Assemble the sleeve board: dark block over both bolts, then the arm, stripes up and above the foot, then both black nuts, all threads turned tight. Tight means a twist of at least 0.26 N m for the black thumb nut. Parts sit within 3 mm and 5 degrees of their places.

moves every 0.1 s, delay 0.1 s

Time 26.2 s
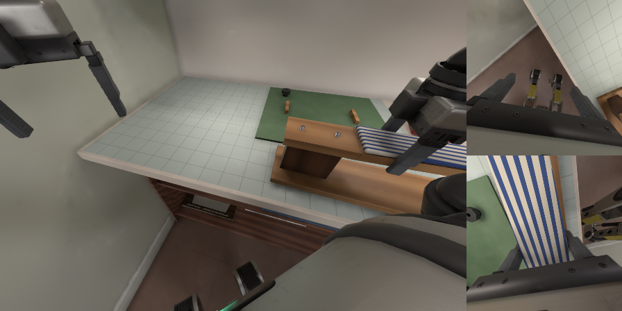C547 R579556305500600500468500405077e619500245 L443532301500600500590500543110e401484242

R500502501
hold
hold
R500499500500500500520
R500500500
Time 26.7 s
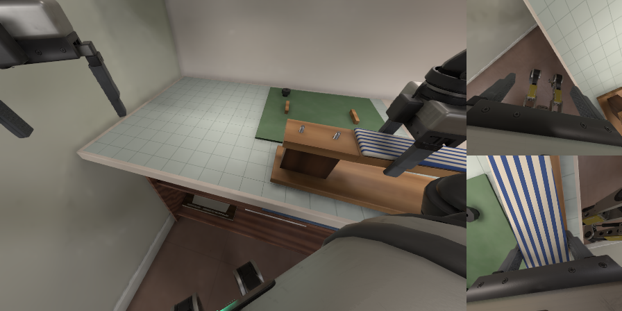C547 R579557305500600500468500405077e619500245 L443532301500600500590500543110e401484242

hold
hold
hold
R500495500
R500488500
R500478500
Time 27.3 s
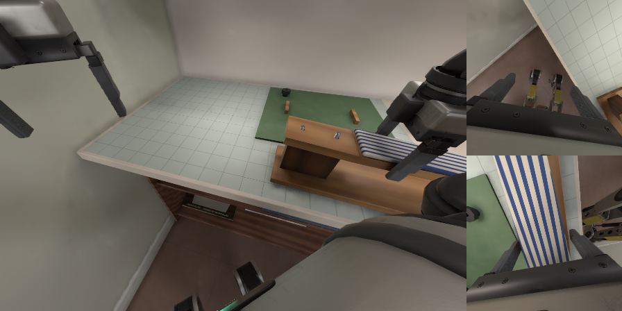C547 R579555305500600500468500405097e619500245 L443532301500600500590500543110e401484242

R501470501
R506471507500496500500
R514479517500488500500
R523490527500478500500
R531499535500468500500
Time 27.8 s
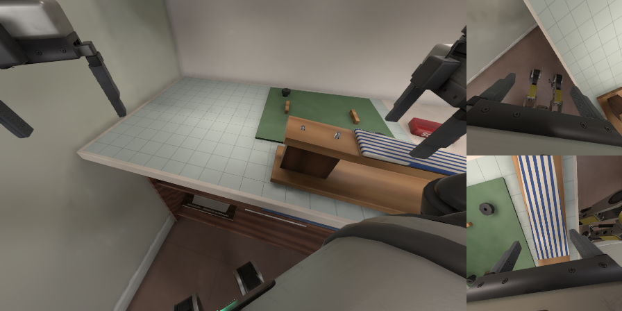C547 R585543311500600500485500401097e620501250 L443532301500600500590500543110e401484242

R536508540500461500500
R538515543500457500500
R538522542500458499500
R537527540501461499500
R532530533501472499500
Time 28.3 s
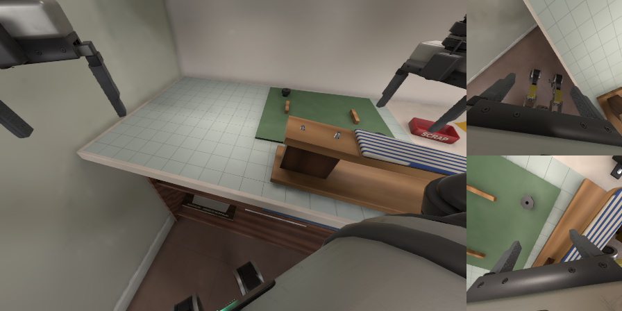C547 R604551333499600499555500417097e623510265 L443532301500600500590500543110e401484242

R526533525501487499500
R516530516
R508523507
R502513502
R500505500500500500500
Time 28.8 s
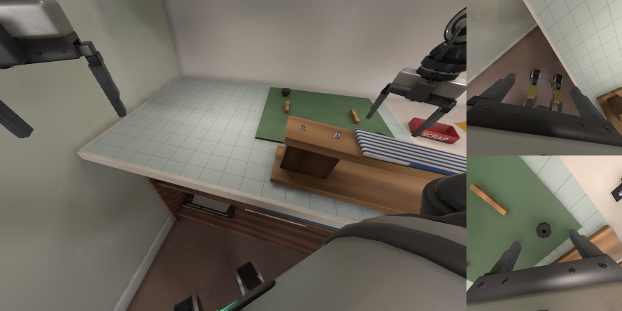C547 R612564340500600500564500424097e623512269 L443532301500600500590500543110e401484242

hold
hold
R500501500500500500465
R500506500
R500513500
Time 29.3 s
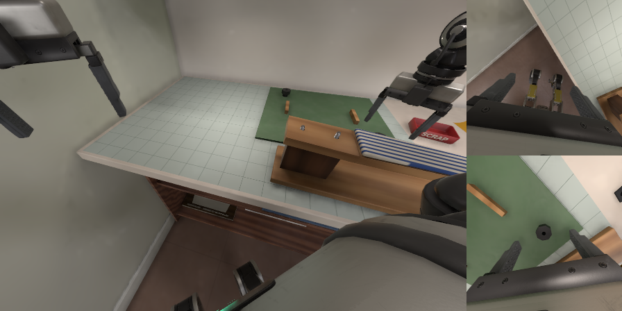C547 R612565340500600500565500424070e623512269 L443532301500600500590500543110e401484242

R500519500
R500522500
R500519500
R500514500
R500507500
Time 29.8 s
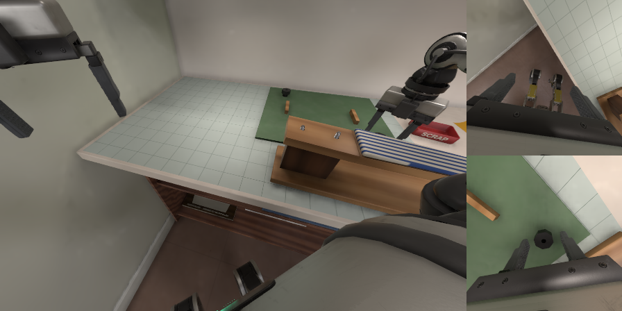C547 R612575340500600500565500424062e623513270 L443532301500600500590500543110e401484242

hold
R500500500
hold
R500500500500500500460
R500500500500500500460
R500500500500500500476
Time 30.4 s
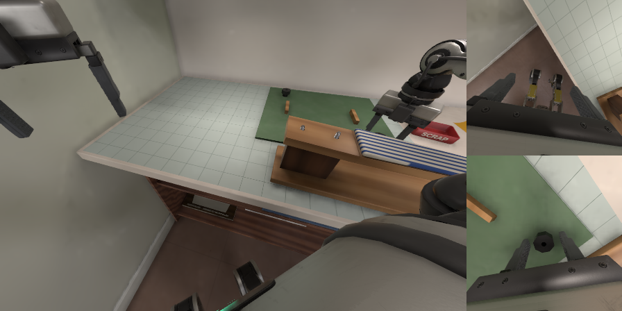C547 R611576340500600500565500424034e623513270 L443532301500600500590500543110e401484242

hold
R500499500
R500493500
R499486500
R492477499500498500500
R482470498500494500500
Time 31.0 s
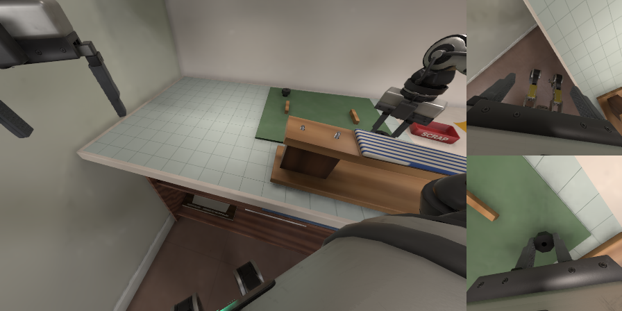C547 R611572340500600500565500424034e623512269 L443532301500600500590500543110e401484242

R470467497500484500500
R461468495500473500500
R456470492500465500500e499510514
R453472490500461500500
R451474489500459500500e496509522
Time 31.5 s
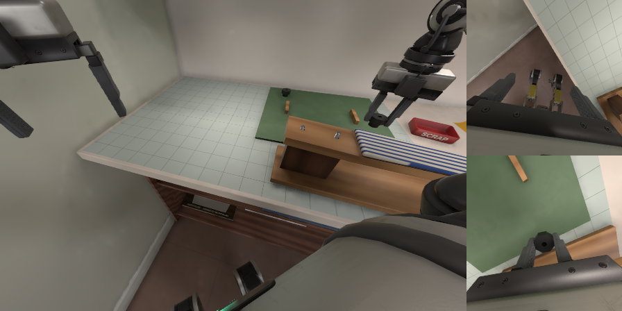C547 R592555338500600501591500459034e622515274 L443532301500600500590500543110e401484242

R453477489499461500500e493503525
R466484491499471501500e494502519
R479492494499482501500e496504513
R486494496500488501500e497505510
R487495496500490500500e496509513
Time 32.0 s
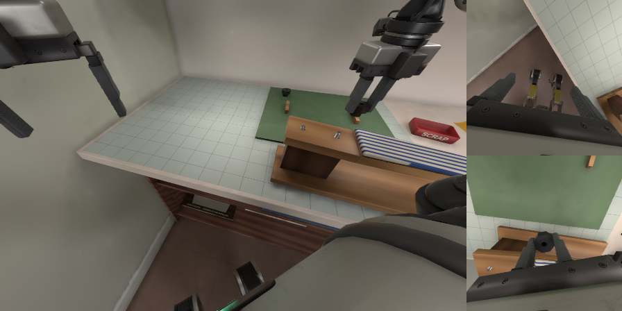C547 R573545333500600500599500513034e619517284 L443532301500600500590500543110e401484242

R486495496500490500500e495509514
R487495496500490500500e495506512
R487495496500490500500e496497507
R482493494500485500500e497477499
R471489490500476500500e493452493
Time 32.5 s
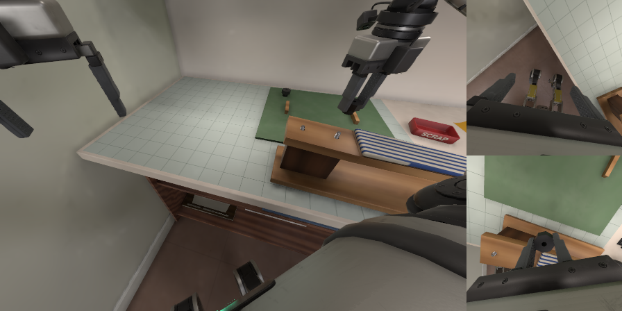C547 R567543331500600500595500530034e617516288 L443532301500600500590500543110e401484242

R461487486500469500500e486445495
R456489482500466500500e482454501
R456492481499466501500e480466507
R461498482499473501500e482474508
R467505484500482501500
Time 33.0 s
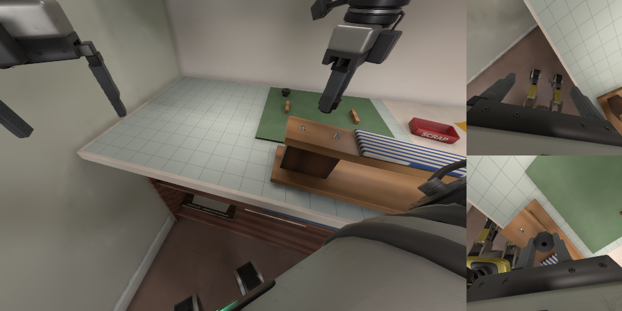C547 R547538322501600500564499577034e608493289 L443532301500600500590500543110e401484242

R479509489500490501500
R490511494
R497508498
hold
R500500500500500500500
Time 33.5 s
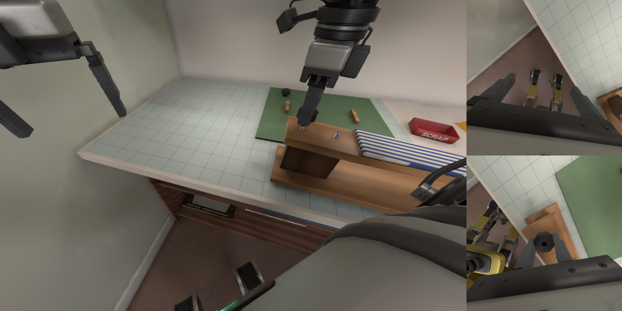C547 R539542318500600500554500584034e605490291 L443532301500600500590500543110e401484242

hold
R501500500
R501502500
R501504500
R501504500
R500504500
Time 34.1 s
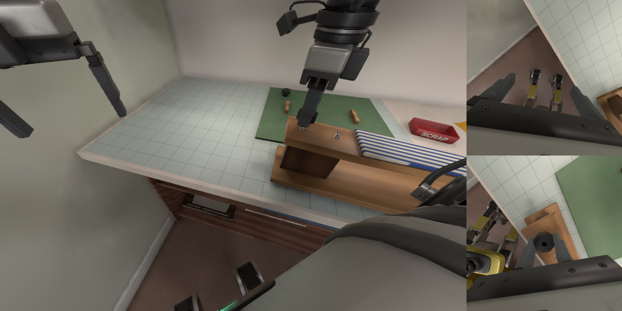C547 R539543318500600500554500584034e606491291 L443532301500600500590500543110e401484242

R500505500
R500505500
R500505500
R500505500
R500505500
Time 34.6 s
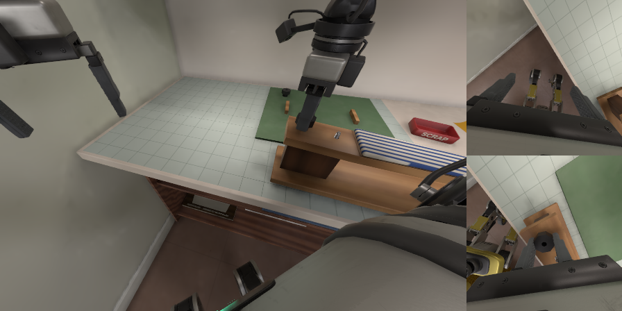C547 R539545318500600500554500584034e606492292 L443532301500600500590500543110e401484242

R500506500
hold
R500505500
hold
hold
R500505500500524500500
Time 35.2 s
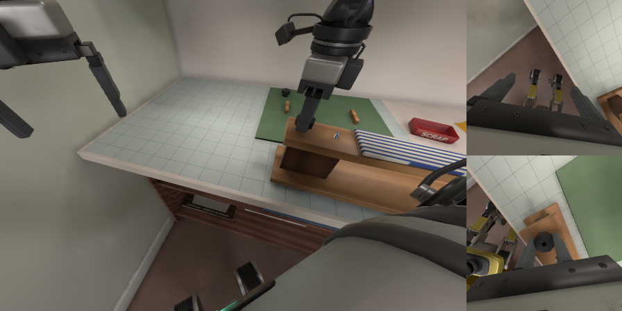C546 R539546318500600500557500582034e606492292 L443532301500600500590500543110e401484243

R500505500500549500500
R500505500500559500500
R500505501500558500500
R500505501500545500500
R500505501500530500500
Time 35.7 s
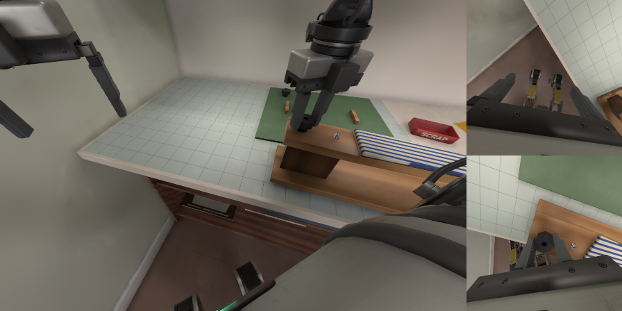C546 R539546318500600500600500505034e604485288 L443532301500600500590500543110e401484243

R500505501500522500500e496491494
R500505501500521500500
R500505501500521500500
R500505501500523500500
R500504501500536500500
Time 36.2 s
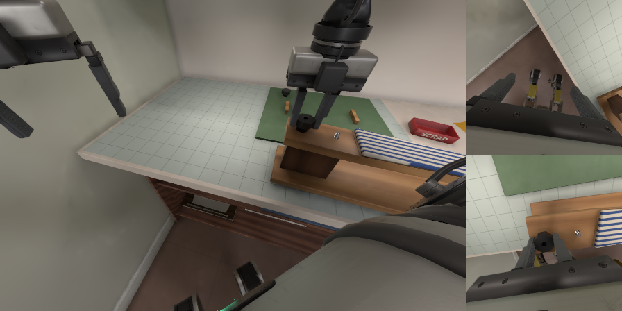C546 R539546318500600500596500471034e602481284 L443532301500600500590500543110e401484243

R500504501500551500500e491486490
R501504501500559500500e493490493
R501504501500561500500e497496498
R501504501500561499500e499498500
R501504501500561500500e499500501
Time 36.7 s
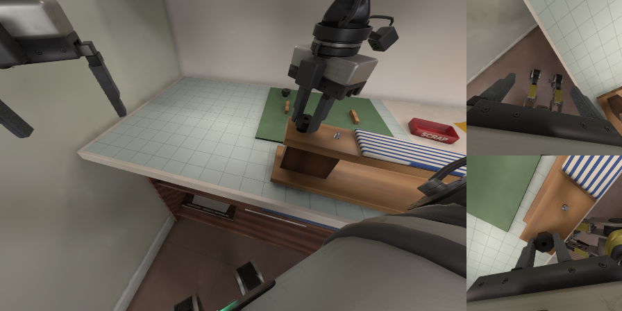C546 R539546318500600500526500403034e599477281 L443532301500600500590500543110e401484243

R501504500500561500500e500500500
R501504500500561499500e499500501
R501503500500561500500e500501501
R501503500500561500500e502503503
R501503500500561500500e501503503
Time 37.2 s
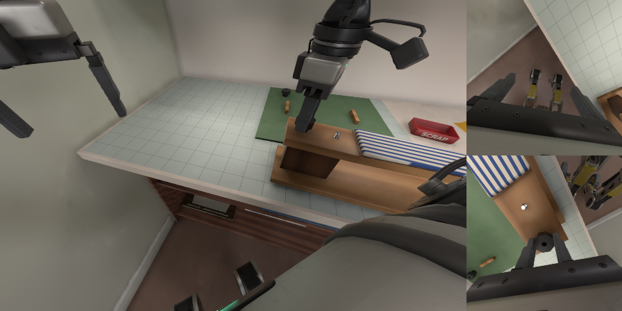C547 R539546318500600500418500442034e599477281 L443532301500600500590500543110e401484242

R501503500500561500500e500502502
R500502500500561500500e499500501
R500502500500561500500e499499500
R500502500500561500500e498499499
R500502500500558500500e499499500
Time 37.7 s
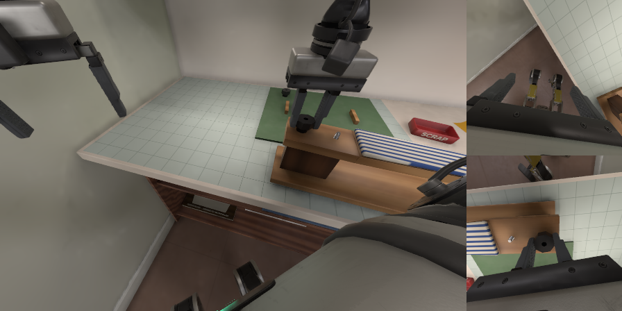C547 R539546318500600500412500547034e599477281 L443532301500600500590500543110e401484242

R500501500500545500500e499498499
R500501500500530500500e501501501
R500501500500523500500e501502501
R500501500500521500500
R500501500500520500500e499498499
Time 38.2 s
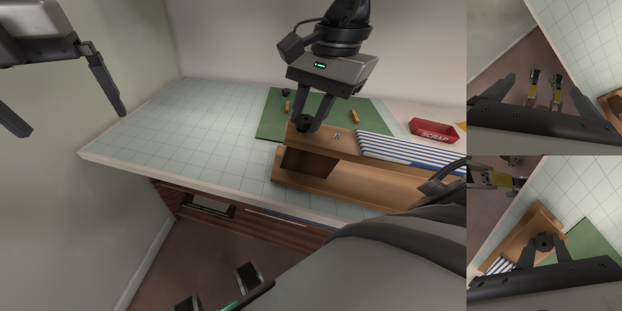C547 R539546318500600500446500584034e599476281 L443532301500600500590500543110e401484242

R500501500500523500500e501502502
R500501500500536500500e499499499
R500500500500547500500e496494496
R500500500500534500500
R500500500500514500500
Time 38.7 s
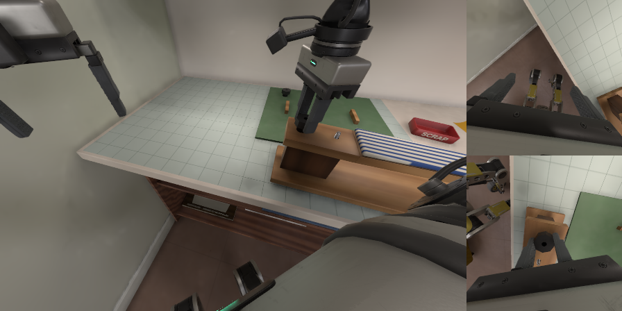C547 R539546318500600500500500600034e598475280 L443532301500600500590500543110e401484242

hold
hold
R500500500500500500513
hold
hold
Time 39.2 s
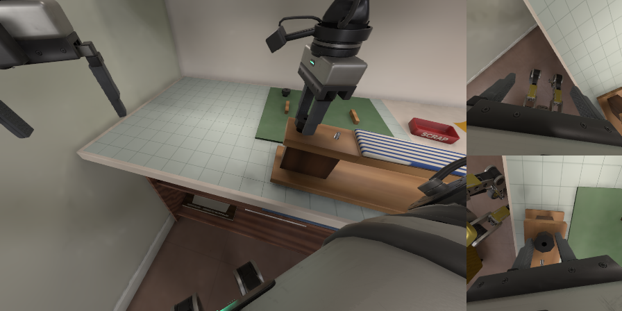C547 R539546318500600500502500600047e598475280 L443532301500600500590500543110e401484242

hold
R500500500500496500500
R500500500500476500500
R500500500500455500500
R500501500500445500500
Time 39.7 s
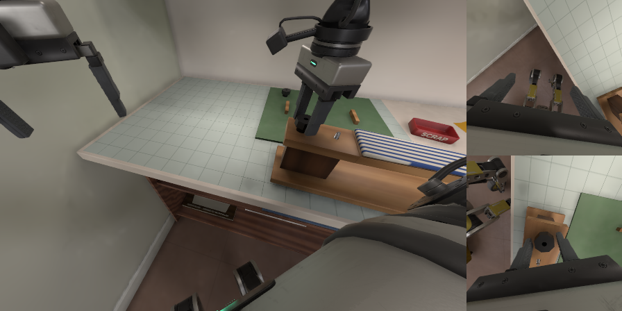C547 R539546318500600500469500595047e600479282 L443532301500600500590500543110e401484242

R500501500500443500500e512524517
R500500500500442500500
R500500501500442500500
R500500500500443500500
R500500500500443500500
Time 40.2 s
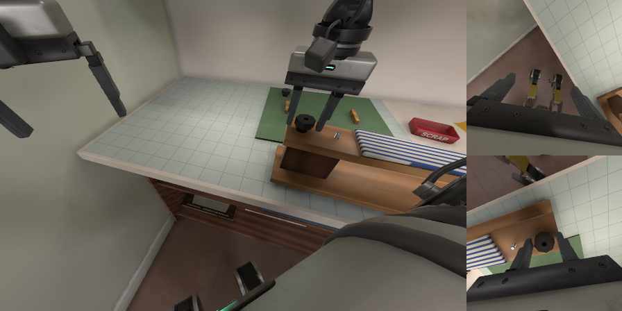C547 R539546318500600500400500510047e605489290 L443532301500600500590500543110e401484242

R500500500500443500500
R500500500500442500500
R500500500500442500500e503514509
R500500500500443500500
R500500500500443500500
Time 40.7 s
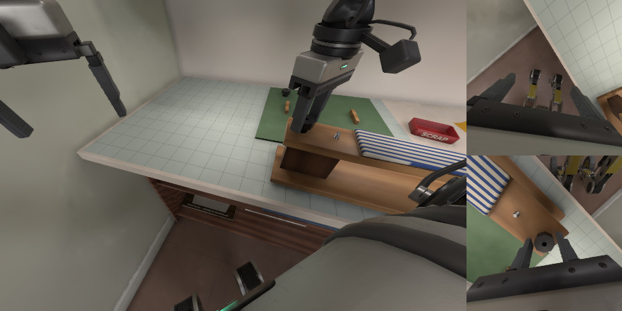C547 R539546318500600500443500418047e607496294 L443532301500600500590500543110e401484242

R500500500500442500500
R500500500500442500500
R500500500500443500500
R500500500500443500500e500509506
R500501500500442500500
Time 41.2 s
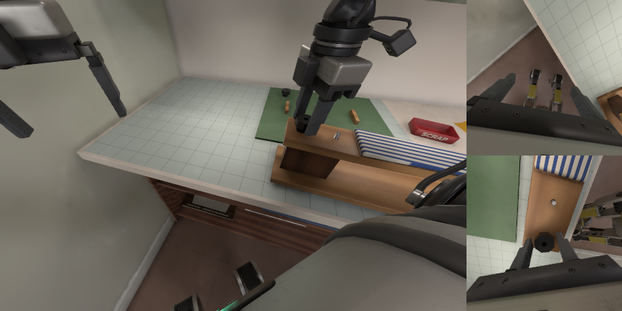C547 R539546318500600500543500410047e607500297 L443532301500600500590500543110e401484242

R500501500500442500500
R500500500500443500500
R500500500500443500500
R500500500500443500500
R500500500500442500500e499506504
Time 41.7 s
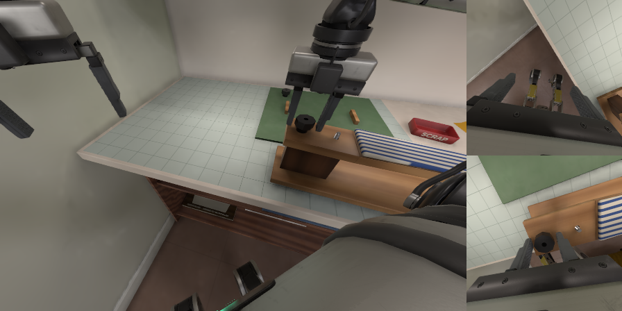C547 R539546318500600500600500493047e607503298 L443532301500600500590500543110e401484242

R500500500500442500500
R500500500500443500500
R500500500500447500500
R500500500500466499500
R500500500500487499500
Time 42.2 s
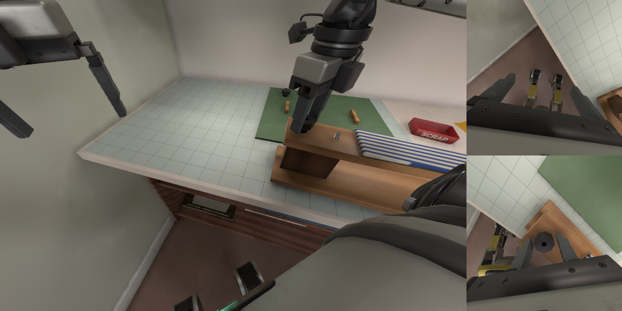C547 R539546318500600500573500568047e607505299 L443532301500600500590500543110e401484242

hold
hold
R500500500500500500476
hold
hold
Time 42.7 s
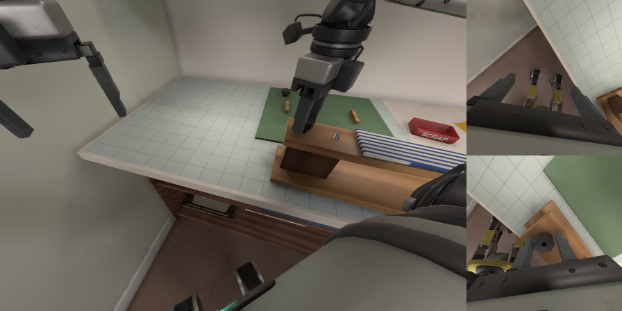C547 R539546318500600500572500570034e607504299 L443532301500600500590500543110e401484242

hold
R500500500500504500500
R500500500500523500500
R500500500500544500500e501501500
R500500500500554500500
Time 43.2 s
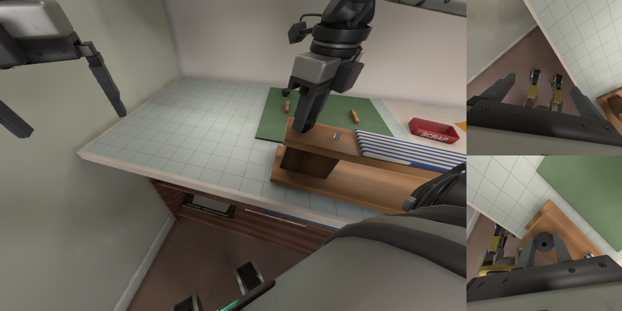C547 R539546318500600500590500543034e607504299 L443532301500600500590500543110e401484242

R500500500500554500500
R500500500500541500500
R500500500500527500500
R500500500500521500500
R500500500500519500500
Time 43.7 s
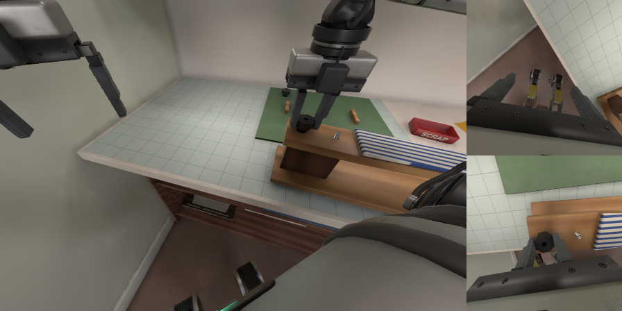C547 R539546318500600500596500473034e607503298 L443532301500600500590500543110e401484242

R500500500500518500500
R500500500500519500500
R500500500500519500500
R500500500500518500500
R500500500500518500500
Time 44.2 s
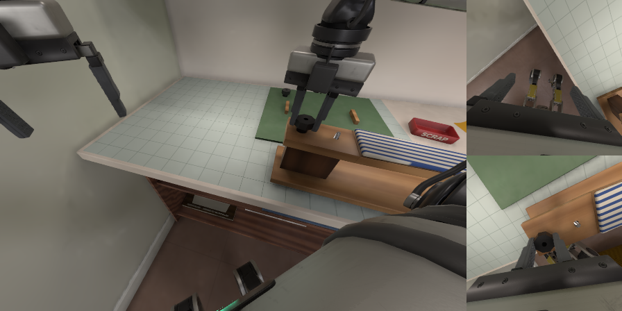C547 R539546318500600500582500442034e607502298 L443532301500600500590500543110e401484242

R500500500500519500500
R500500500500519500500
R500500500500521500500e500501500
R500500500500534500500
R500500500500548500500
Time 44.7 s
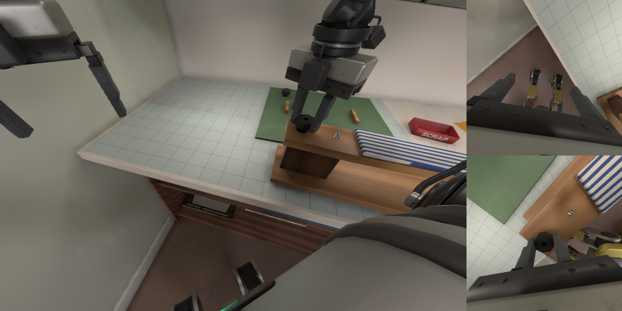C547 R539546318500600500544500410034e607501297 L443532301500600500590500543110e401484242

R500500500500555499500
R500500500500553499500e500495498
R500500500500541500500
R501500500500527500500
R500500500500520499500
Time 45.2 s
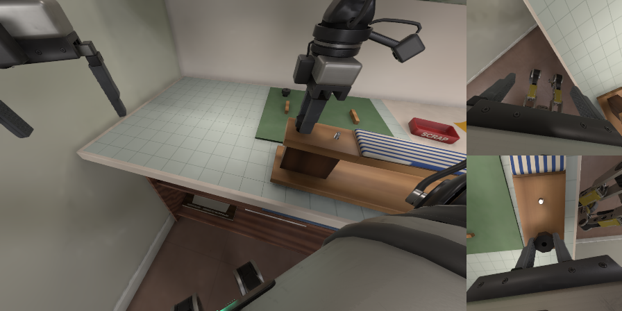C547 R539546318499600500475500403034e607499296 L443532301500600500590500543110e401484242

R500500500500519499500
R500500500500519500500
R500500500500521499500
R500500500500534499500
R500500500500545500500
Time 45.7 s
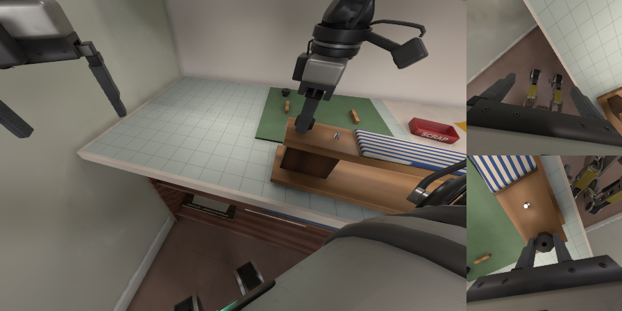C547 R539546318500600500429500429034e607496294 L443532301500600500590500543110e401484242

R501500500500540500500
R500500500500527499500
R500500500500520499500e499498500
R500500500500519500500
R500500500500519500500
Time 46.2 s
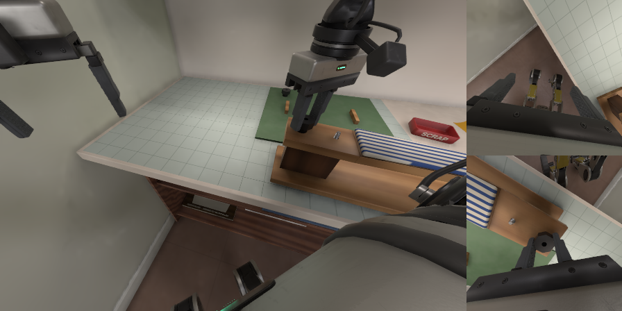C547 R539546318500600500406500466034e607494293 L443532301500600500590500543110e401484242

R500500500500518500500
R500500500499518500500
R500500500500519500500
R500500500500519500500
R500500500499519500500
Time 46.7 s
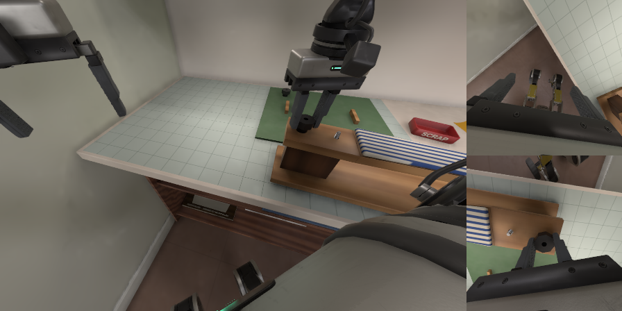C547 R539546318500600500400500504034e606492291 L443532301500600500590500543110e401484242

R500500500500518500500
R500500500500521500500
R500500500499534500500
R500500500499545500500
R500500500500539500500e496490494
